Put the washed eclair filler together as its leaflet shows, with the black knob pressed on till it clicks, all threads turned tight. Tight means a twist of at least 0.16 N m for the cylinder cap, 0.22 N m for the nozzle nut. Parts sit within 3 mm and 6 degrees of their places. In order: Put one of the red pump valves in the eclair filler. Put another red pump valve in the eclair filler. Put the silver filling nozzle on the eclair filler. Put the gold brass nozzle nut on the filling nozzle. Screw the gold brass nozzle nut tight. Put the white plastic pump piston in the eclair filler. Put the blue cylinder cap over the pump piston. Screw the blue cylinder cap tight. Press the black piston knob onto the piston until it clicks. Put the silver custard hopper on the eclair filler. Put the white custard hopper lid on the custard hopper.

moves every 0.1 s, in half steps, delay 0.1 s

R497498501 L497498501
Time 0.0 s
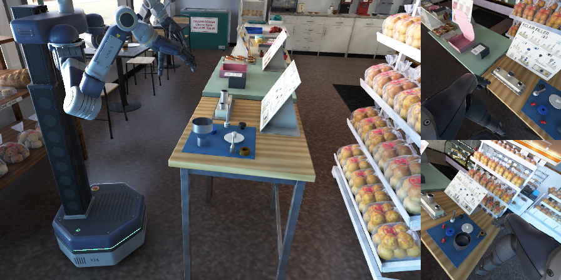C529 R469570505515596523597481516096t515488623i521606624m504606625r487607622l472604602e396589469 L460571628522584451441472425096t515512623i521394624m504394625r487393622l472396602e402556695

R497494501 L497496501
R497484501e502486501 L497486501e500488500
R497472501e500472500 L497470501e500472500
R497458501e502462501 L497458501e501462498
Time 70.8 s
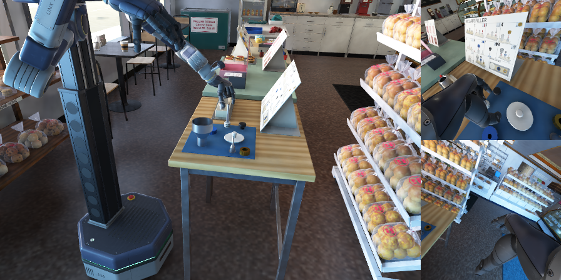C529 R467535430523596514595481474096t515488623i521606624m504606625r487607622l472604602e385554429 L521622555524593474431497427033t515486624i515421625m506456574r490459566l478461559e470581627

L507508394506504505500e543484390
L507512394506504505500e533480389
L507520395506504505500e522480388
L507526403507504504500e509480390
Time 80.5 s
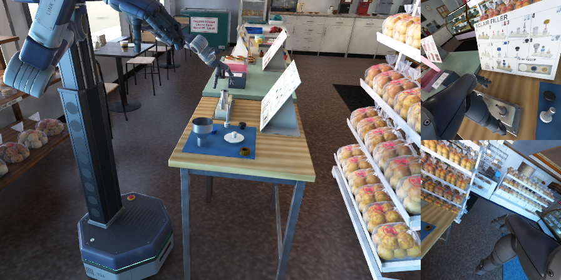C529 R467535430523596514595481474096t515488623i521606624m504606625r487607622l472604602e386554429 L518617608513597482418500443096t515512623i524394624m506397625r490460566l479461559e439567664

L500492487500504500500t500490501i500506501m500508500
L504486471500508500500t500489501i500512501m500512500
L510492446500512500500t500486501i500513501m500512500
L513504426500516500500t500489500i500511500m500512500e558508471
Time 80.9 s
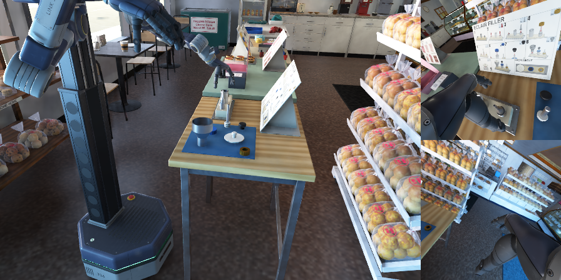C529 R467535431523596514595481474096t515488623i521606624m504606625r487607622l472604602e386554429 L519615605512597481416500445088t515504624i524401626m506401625r490460566l479461559e442567663

L518514408500518500500t500496500i500501500m500502500e569510461
L520518400498520499500t500492500i500503500m500505500r500499498l500499498e570514451
L519524397500522500500t500499500i500499500m501500500r500499500l501500500e568516443
L518526399503522499500t500494500i500503500m500503500e566514437
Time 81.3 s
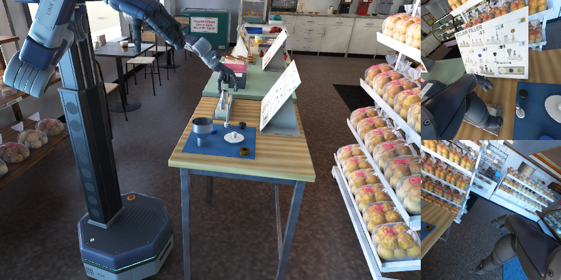C529 R467535430523596514595481474096t515488623i521606624m504606625r487607622l472604602e386554428 L522618586509597480410499457071t515495624i524409626m506409625r490460566l479461559e456569654

L520528400504520500500t500501500m500502500r500501501l500500501e567508431
L520530400506520501500t500498500i500501500e566504424
L518530399508522502500t500502500i500502500e564502416
L518532399510522503500i500502500m500501500e557500410
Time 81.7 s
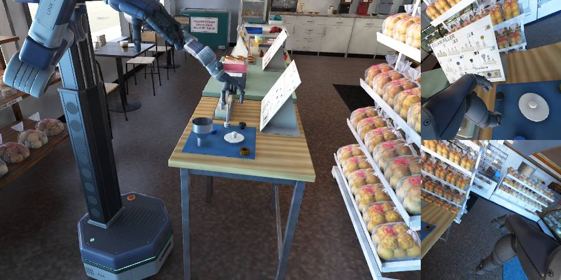C529 R467535430523596514595481474096t515488623i521606624m504606625r487607622l472604602e385554429 L527624563505598482404500472065t515492625i524411626m506412625r490460566l479461559e470571639

L520532400511520501500e551496405
L519534402513520500500e543494399
L519536402512522499500e533496396
L518536404512522499500e524494396
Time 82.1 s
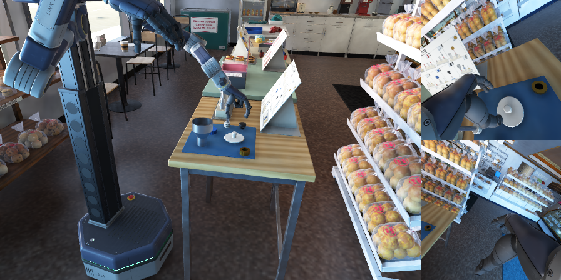C529 R467535430523596514595481474096t515488623i521606624m504606625r487607622l472604602e385554429 L531632541501600491401500487065t515493625i524413626m506413625r490460566l478461559e482570618

L519538406509520500500e515494393
L517540410507520499500e505496395
L514540424505518498500e496500408
L512536441502514496500e490504427
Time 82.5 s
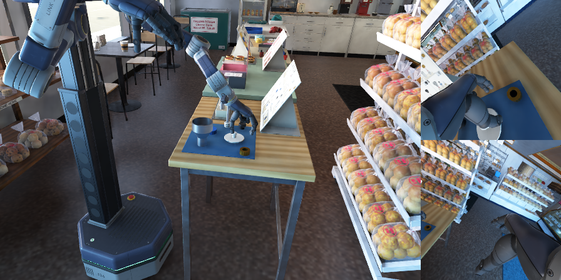C529 R467535430523596514595481474096t515488623i521606624m504606625r487607622l472604602e385554429 L535641520499600499400499503065t515493624i524413626m506413625r490460566l478461559e485569595

L508528466499510497500
L506520485498506499500
L504510497
L499502502
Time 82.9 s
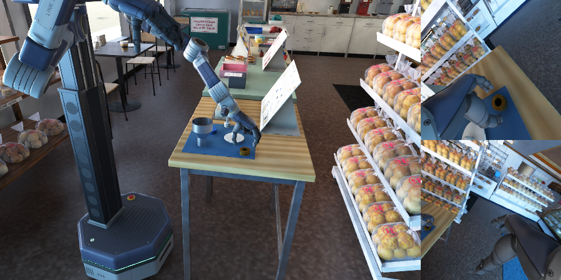C529 R467535430523596514595481474096t515488623i521606624m504606625r487607622l472604602e385554428 L537648511500600500401500511065t515493624i524413626m506413625r490460566l478461559e483570584

hold
hold
L500512504t500496500i500503500m500504500
L502524505i500504500m500505500
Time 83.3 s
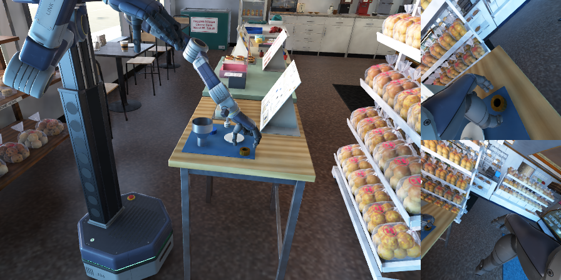C529 R467535430523596514595481474096t515488623i521606624m504606625r487607622l472604602e385554428 L537648511500600500401500512065t515493624i524413626m506413625r490460566l478461559e483570584

L501528503500502500500t500496500i500504500m500505500
L501526503t500496500i500504500m500505500
L498520504t500496500i500505500m500505500
L498512504t500496500i500505500m500505500
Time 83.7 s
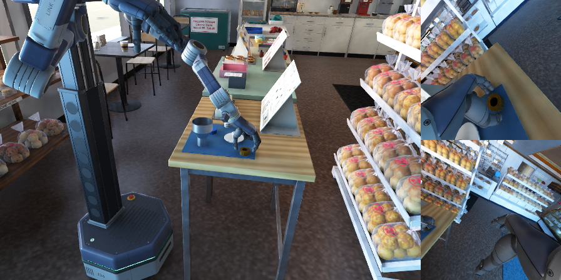C529 R467535430523596514595481474096t515488623i521606624m504606625r487607622l472604602e385554428 L538654511500600500401500512055t515489625i524417626m506419625r490460566l478461559e481572581

L499504502t500496500i500505500m500505500
Lt500496500i500505500m500505500
L498498504t500496500i500506500m500505500
Lt500496500i500506500m500505500
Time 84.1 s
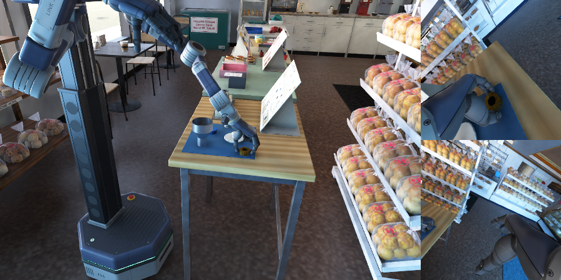C529 R467535430523596514595481474096t515488623i521606624m504606625r487607622l472604602e385554428 L538656511500600500401500512044t515484625i524424626m506425625r490460566l478461559e480573581

Lt500496500i500506500m500505500
Li500502499m500502499
Lt500488498i499505499m500505498r500499498l500500498
Lt501480496i499509498m500508497r500500497l501500497
Lt501478495i499510498m500510497
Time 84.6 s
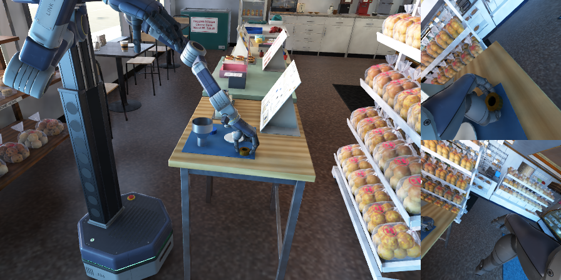C529 R467535430523596514595481474096t515488623i521606624m504606625r487607622l472604602e385554428 L538656511500600500401500512039t515482625i524428625m506428625r490460566l478461559e480573581

Lt502477494i499512497m500512496r500500497l501499497
L498492504500498500500r500500497
L498480504501494498500i498512497l500500498
L497466510501488498500t502478495r500500497l500500498
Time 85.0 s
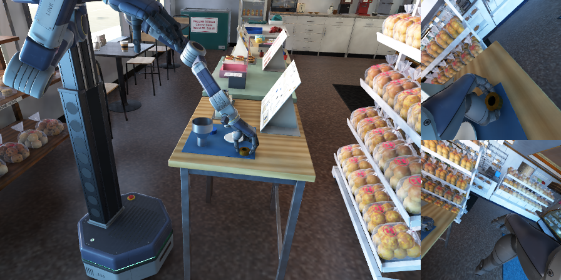C529 R467535430523596514595481474096t515488623i521606624m504606625r487607622l472604602e385554428 L537656511500600500401500512036t515480624i524428625m507429625r490460562l479460555e480573581

L494458520500482500500
L492454534500474500500r500499497l500499498e513484523
L489452548500468500500e516484531
L486450558500464500500e513488536
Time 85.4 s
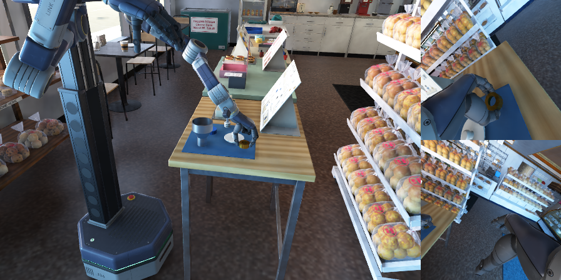C529 R467535430523596514595481474096t515488623i521606624m504606625r487607622l472604602e385554428 L537648515501600500400501498036t515480624i524429625m507429625r490460559l479460553e482571585

L485454564499464502500m499511497r500499499l500499498e509494539
L484458566499464502500e506496537
L485460569502462501500e504498536
L484462570502462501500r499499499e502498535
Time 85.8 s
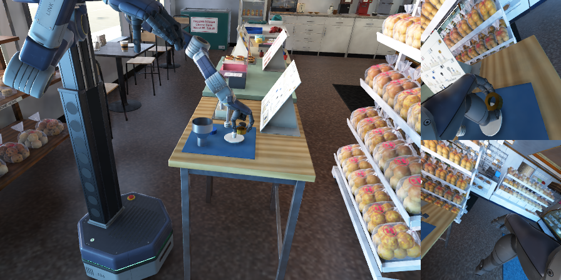C529 R467535430523596514595481474096t515488623i521606624m504606625r487607622l472604602e385554429 L534638528501600500404501472036t516480624i524429625m506429625r490459557l478458551e485569594

L484464570502464501500e501498537
L484466570500464500500e500498536
L483466572499462502500
L482468574501462503500
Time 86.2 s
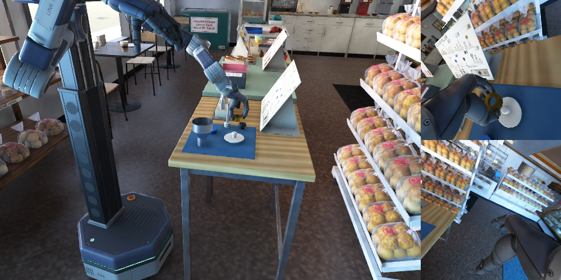C529 R467535430523596514595481474096t515488623i521606624m504606625r487607622l472604602e385554429 L531630542501600500415501447036t516480624i524429625m506429625r490458556l478458551e485569603

L483470572502462501500
L483472572500462500500
L482474574499464502500e492500537
L482474574501464503500e492498537
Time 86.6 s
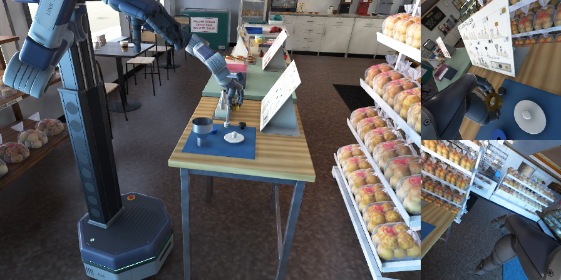C529 R467535430523596514595481474096t515488623i521606624m504606625r487607622l472604602e385554429 L528623558501600500434501425036t516480624i524429625m506429625r490458556l478458551e483570611

L484474575502462501500e490502533
L482476574500462500500e489502535
L483478572500464500500e502472544
L484478575500464500500e513442549
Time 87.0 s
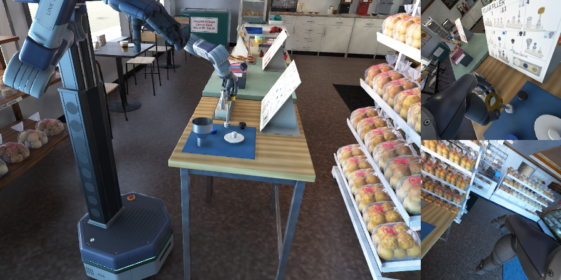C529 R467535430523596514595481474096t515488623i521606624m504606625r487607622l472604602e385554429 L525619572500600500454500411036t516480624i524429625m506429625r490458556l478458551e481571620

L483480577502464501500e510436550
L481482576500464500500e500446547
L481486576499462502500e494454546
L483492572499464502500e490464542
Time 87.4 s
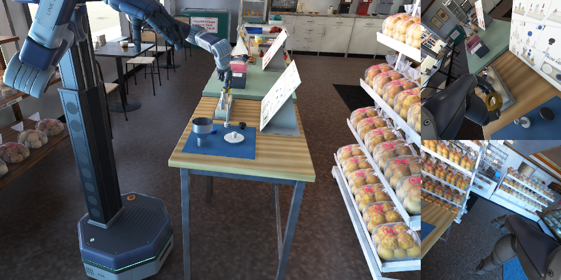C529 R467535430523596514595481474096t515488623i521606624m504606625r487607622l472604602e385554428 L521614590501600500483500401036t516480624i524429625m506429625r490458556l478458551e482559632

L485498569500468500500e483482538
L487504556500472500500e485488528
L491512540502478501500e494484517
L493514526502486501500e502482505
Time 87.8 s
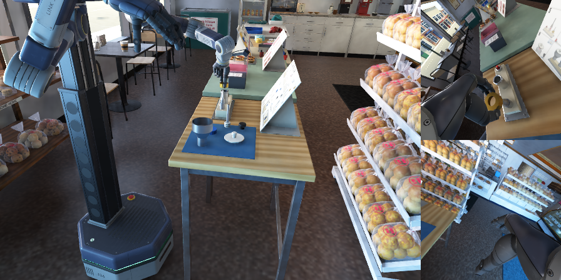C529 R467535430523596514595481474096t515488623i521606624m504606625r487607622l472604602e385554429 L518614604501600500508500400036t516480624i524429625m506429625r490458556l478458551e478554641

L495514513500490500500e505486498
L497510505500494500500
hold
hold
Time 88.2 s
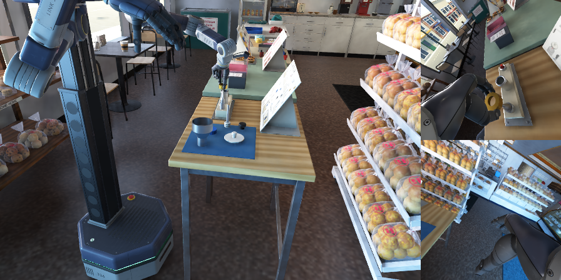C529 R467535430523596514595481474096t515488623i521606624m504606625r487607622l472604602e385554429 L517617607500600501517501401036t516480624i524429625m506429625r490458556l478458551e478551642

hold
Lt500478494r500499499
hold
L498498499
hold
